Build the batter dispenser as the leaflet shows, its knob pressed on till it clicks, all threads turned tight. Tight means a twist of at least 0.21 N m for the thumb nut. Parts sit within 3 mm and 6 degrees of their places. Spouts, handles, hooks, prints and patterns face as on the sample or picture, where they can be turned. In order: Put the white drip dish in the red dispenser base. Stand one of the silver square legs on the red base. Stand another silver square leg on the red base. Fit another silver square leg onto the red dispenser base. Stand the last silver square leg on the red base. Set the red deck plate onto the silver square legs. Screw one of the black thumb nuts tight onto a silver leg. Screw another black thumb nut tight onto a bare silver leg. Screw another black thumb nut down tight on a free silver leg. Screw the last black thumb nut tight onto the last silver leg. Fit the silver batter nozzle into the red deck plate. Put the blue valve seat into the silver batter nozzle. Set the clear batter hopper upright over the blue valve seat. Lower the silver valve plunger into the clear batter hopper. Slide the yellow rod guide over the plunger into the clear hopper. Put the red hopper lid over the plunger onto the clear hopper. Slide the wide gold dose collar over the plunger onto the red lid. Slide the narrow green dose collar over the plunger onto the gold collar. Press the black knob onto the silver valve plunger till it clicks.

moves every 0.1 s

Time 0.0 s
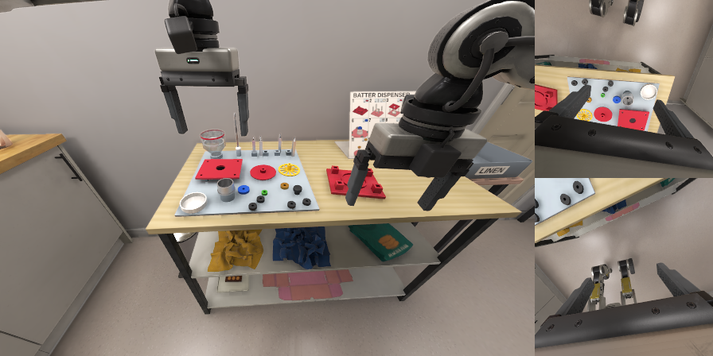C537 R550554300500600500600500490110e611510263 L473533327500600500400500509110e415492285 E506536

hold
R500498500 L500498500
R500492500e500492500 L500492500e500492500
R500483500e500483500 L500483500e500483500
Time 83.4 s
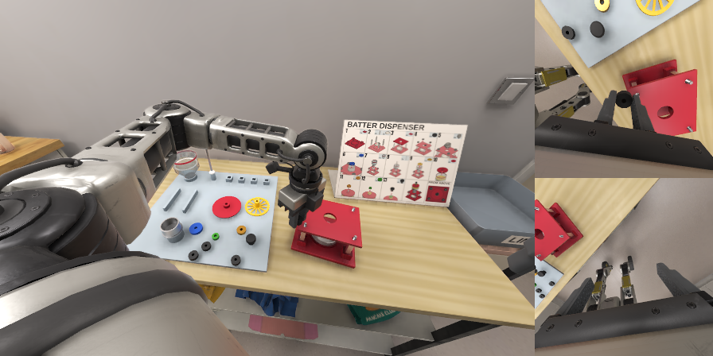C540 R584553260500600500578500437110e615509195 L522597320500600500573500568026e451538334 E539539

L547490516500485500500
L546492516501484500500
L547493516501484499500
L547495517501485499500
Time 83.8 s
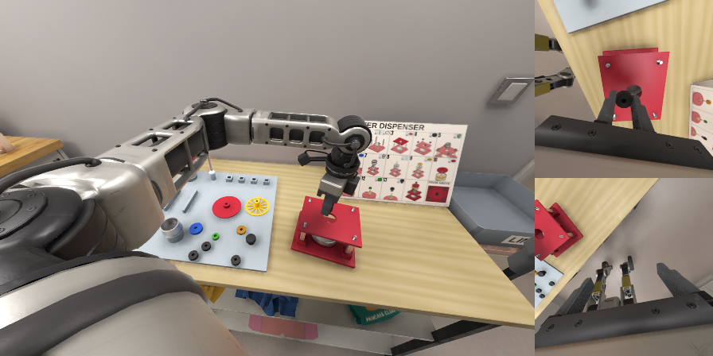C540 R584553260500600500578500437110e615509195 L542593327500600500555500584026e471537333 E539539

L547498517501485500500
L547502517501484500500
L543510515500486499500
L535517513501488499500
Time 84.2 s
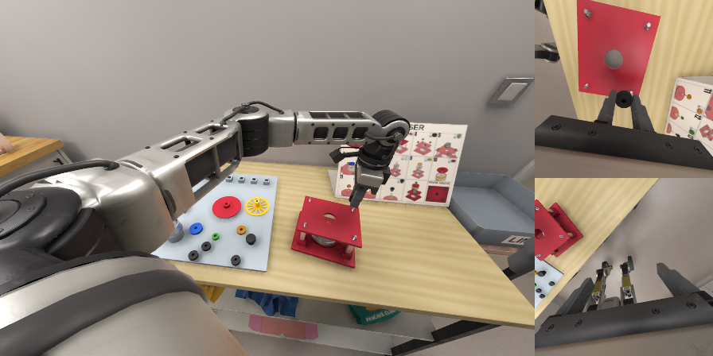C540 R584553260500600500578500437110e614509195 L563594333499600499534501594026e491538326 E539539

L521516509501493499500
L508512504501497499500
L501508502
L500505501
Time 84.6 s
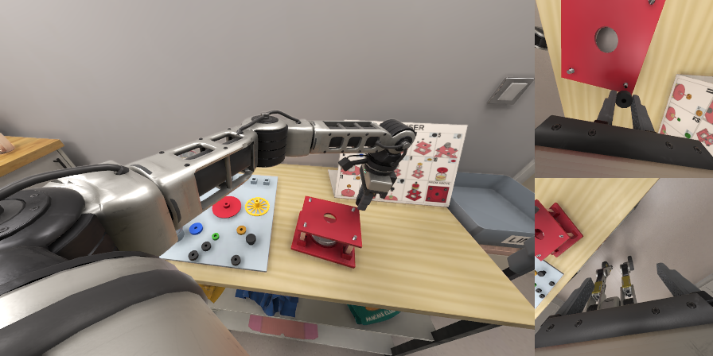C540 R584553260500600500578500437110e615509195 L568599336500600500527500596026e497540322 E539539

hold
L500501500
hold
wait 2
L495503501500497500500
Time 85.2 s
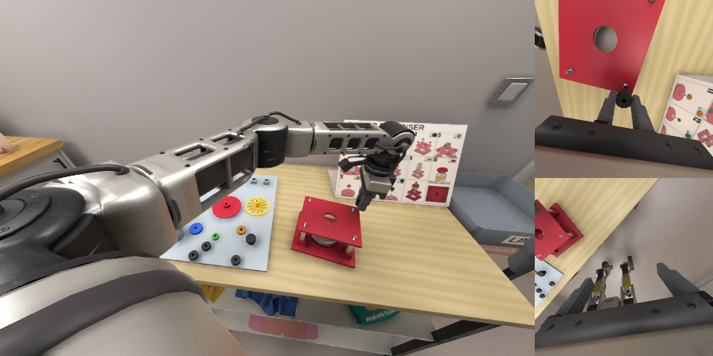C540 R584553260500600500578500437110e615509195 L568600336500600500528500596026e497540322 E539539

L490505503500494500500
L492507503500493500500
L497508501500492500500
L499508500500492500500
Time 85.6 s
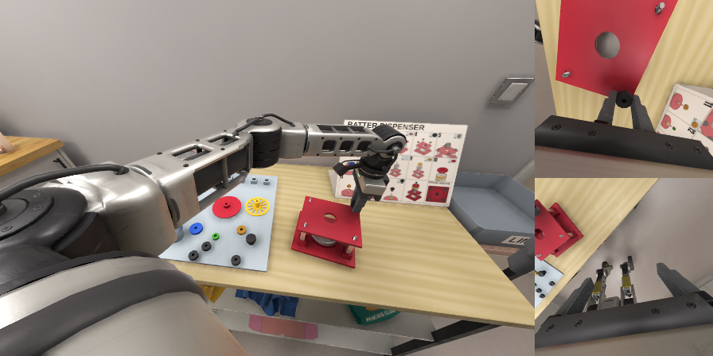C540 R584553260500600500578500437110e615509195 L566603336500600500517500598026e495542324 E539539

L500507500500493500500
L500507500
L500507500500503500500
L500504500500523500500
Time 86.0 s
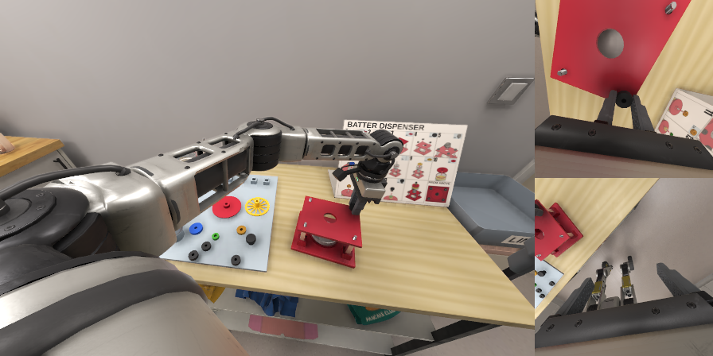C540 R584553260500600500578500437110e615509195 L566605337500600500512500599026e495543324 E539539

L500504500500544500500
L500504500500553501500
L500504500500555501500
L500503500500556500500
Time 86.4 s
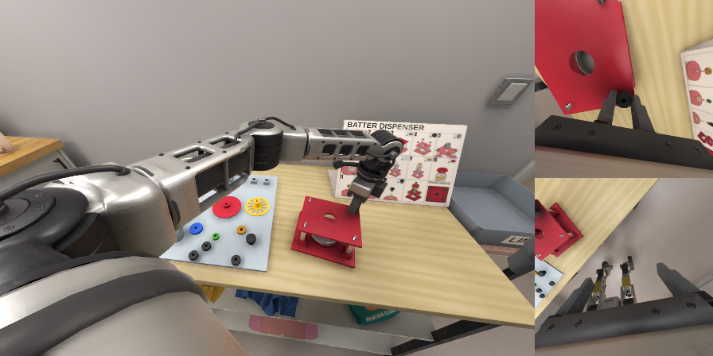C539 R584553260500600500578500437110e615509195 L566605337500600500576500565026e495543323 E539539

L499503501500556500500
L500503501500555500500
L500503500500555500500
L500503500500556500500
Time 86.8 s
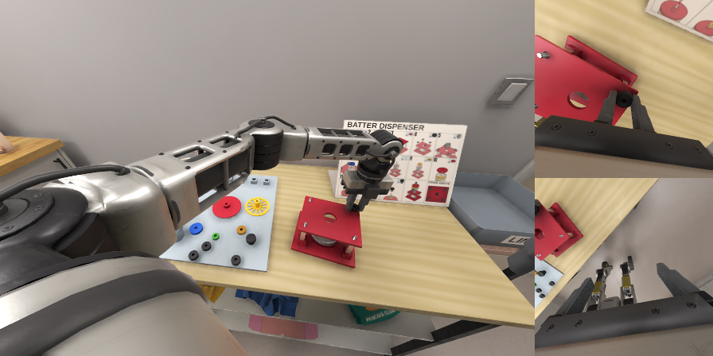C539 R584553260500600500578500437110e615509195 L566605337500600500599500488026e495542324 E539539

L500503500500556500500
L500503500500555500500
L500503500500556500500
L500503500500556500500
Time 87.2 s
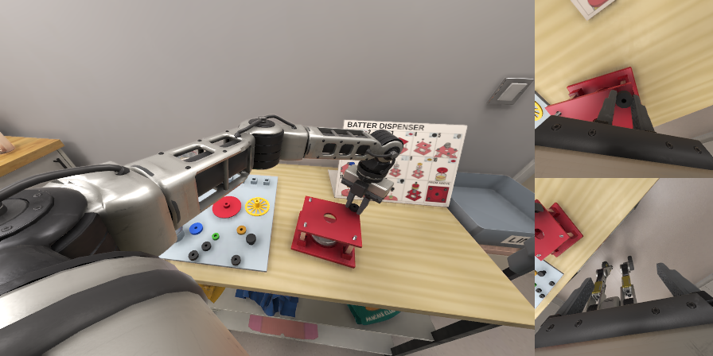C539 R584553260500600500578500437110e615509195 L566605337500600500558500418026e495542323 E539539

L500503500500556500500
L501503500500556500500
L501503500500555500500
L500503500500555500500
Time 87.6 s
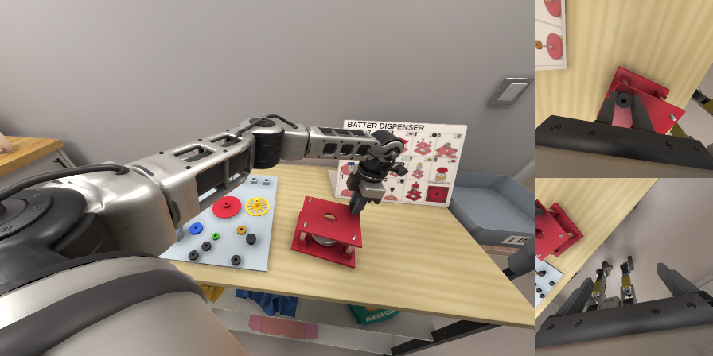C539 R584553260500600500578500437110e615509195 L566605337499600500478500402026e496541323 E539539

L500503500499556500500
L500503500499556500500
L500503500500556500500
L500503500500556500500
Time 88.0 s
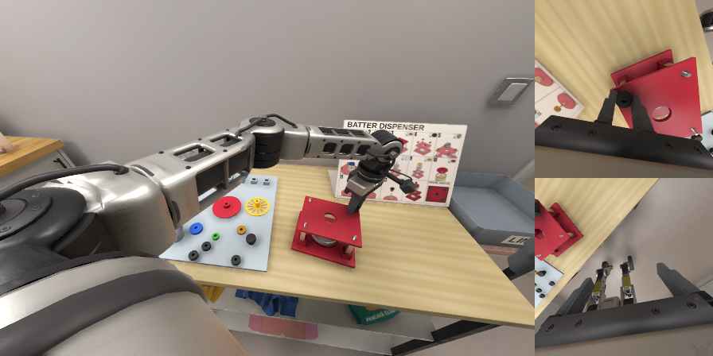C539 R584553260500600500578500437110e615509195 L566605337500600500419500442026e496541323 E539539

L500503500500555500500
L500502500500555500500
L500502500500556500500
L500502500500556500500
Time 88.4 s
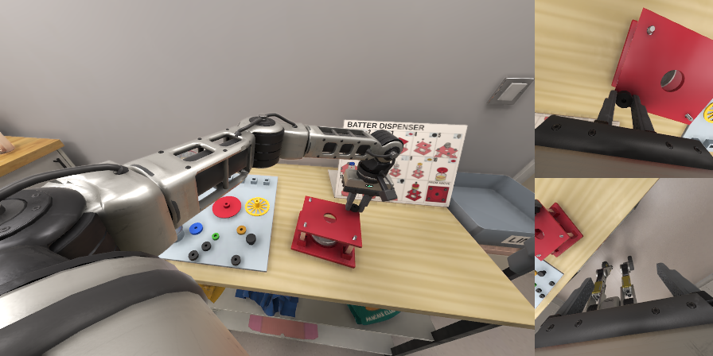C539 R584553260500600500578500437110e615509195 L566606337500600500405500531026e495541324 E539539

L500502500500556500500
L500502500500556500500
L500502500500552500500
L500502500500532500500
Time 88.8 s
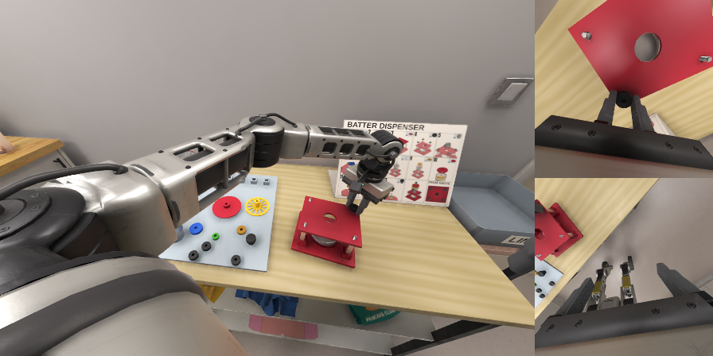C539 R584553260500600500578500437110e615509195 L566606337500600500457500590026e495541324 E539539

L500502500500512500500
hold
hold
L500502500500500500510
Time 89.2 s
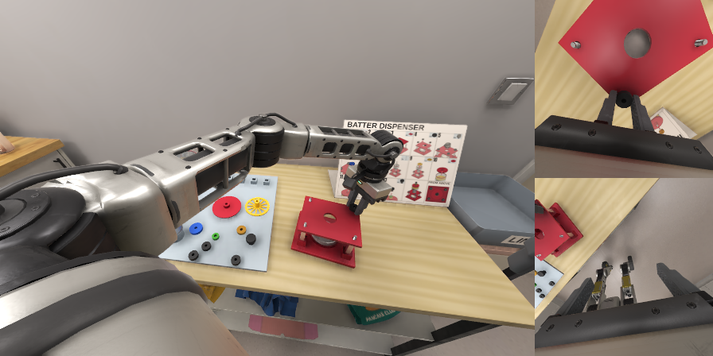C539 R584553260500600500578500437110e615509195 L566606337500600500467500594026e495541324 E539539

L500502500500500500508
hold
hold
L500500500500497500500
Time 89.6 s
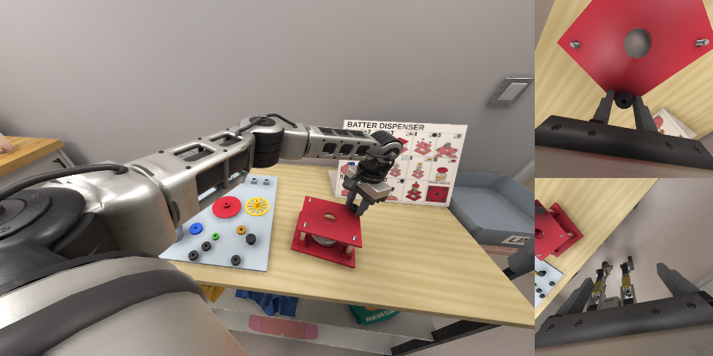C540 R584553260500600500578500437110e615509195 L566606337500600500467500594034e495541323 E539539

L500500500500477500500
L500500500500456500500
L500500500500447500500
L500500500500445500500
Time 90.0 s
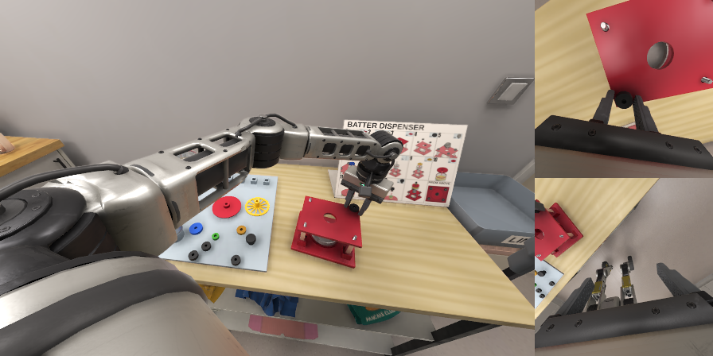C540 R584553260500600500578500437110e615509195 L566606337500600500422500563034e495541323 E539539

L500500500500445500500
L500500500500446500500
L500500500500446500500
L500500500500445500500
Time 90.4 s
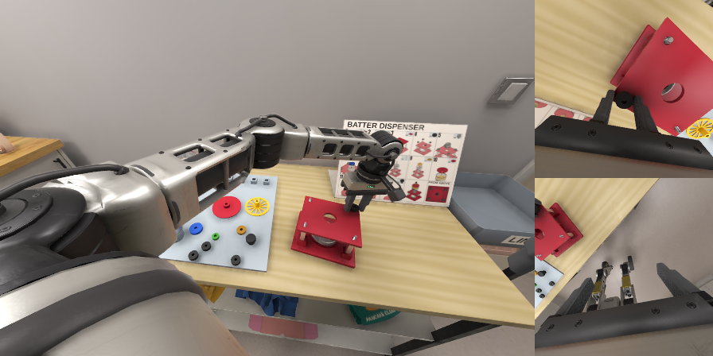C540 R584553260500600500578500437110e615509195 L566606337500600500401500485034e496541323 E539539

L500500500500445500500
L500499500500445500500
L500499500500445500500
L500500500500445500500
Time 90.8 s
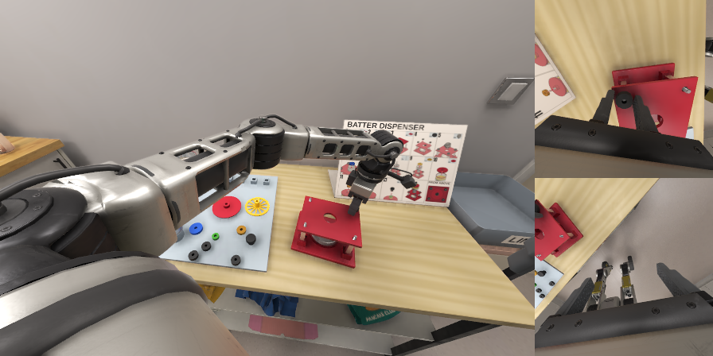C540 R584553260500600500578500437110e615509195 L566606337499600500445499416034e496542323 E539539

L500500500500445500500
L500500500500445500500
L500500500501446500500
L500500500501446500500
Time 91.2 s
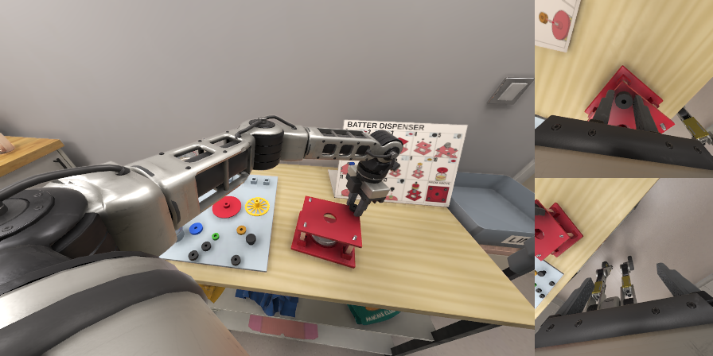C540 R584553260500600500578500437110e615509195 L566606336500600500525500403034e495542323 E539539

L500500500500445500500
L500500500500445500500
L500500500500445500500
L500500500500445500500e499498500
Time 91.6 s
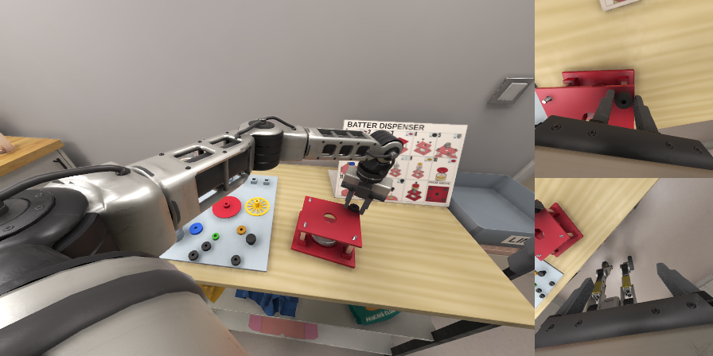C540 R584553260500600500578500437110e615509195 L566606336500600500589500454034e495543323 E539539

L500500500500445500500
L500499500500446500500
L500500500500446500500
L500500500500445500500
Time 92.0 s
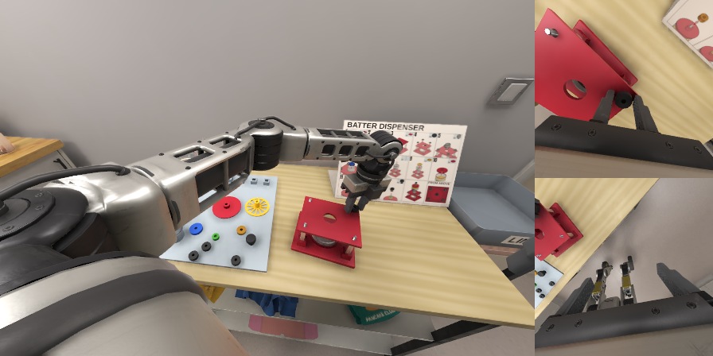C540 R584553260500600500578500437110e615509195 L566606337500600500594500534034e495543323 E539539

L500500500500445500500
L500500500500445500500
L500500500500445500500
L500500500500449500500
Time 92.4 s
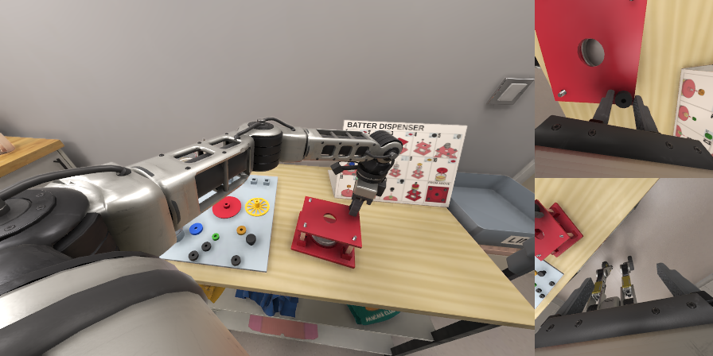C540 R584553260500600500578500437110e615509195 L566606337500600500546500589034e495543323 E539539

L500500500500469500500
L500500500500489500500
hold
L500500500500500500482
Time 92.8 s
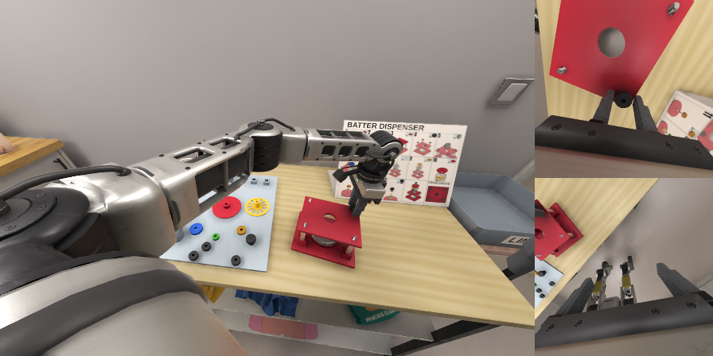C540 R584553260500600500578500437110e615509195 L566606337500600500509500600034e495543323 E539539

hold
hold
hold
L500500500500504500500
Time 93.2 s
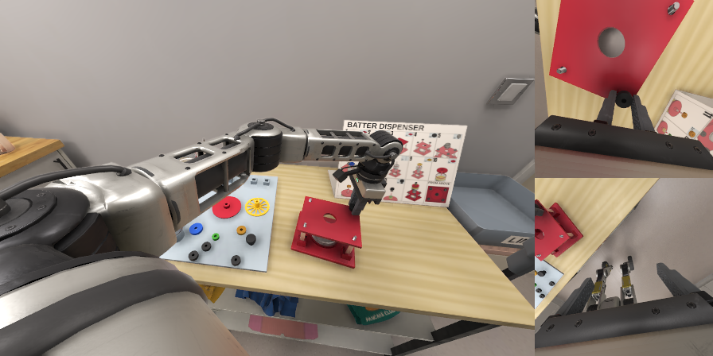C540 R584553260500600500578500437110e615509195 L566606337500600500509500600027e495543323 E539539

L500500500500524500500
L500500500500544500500
L500500500500553500500
L499500500500555500500
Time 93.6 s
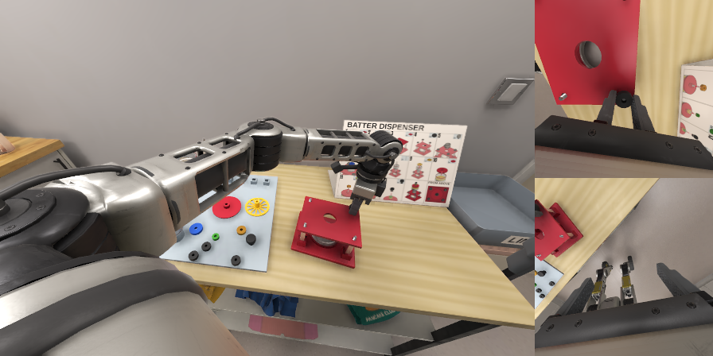C540 R584553260500600500578500437110e615509195 L566606337500600500552500586027e495543323 E539539

L499500500500555500500
L500500500500554501500
L500500500500554501500
L500500500501555500500
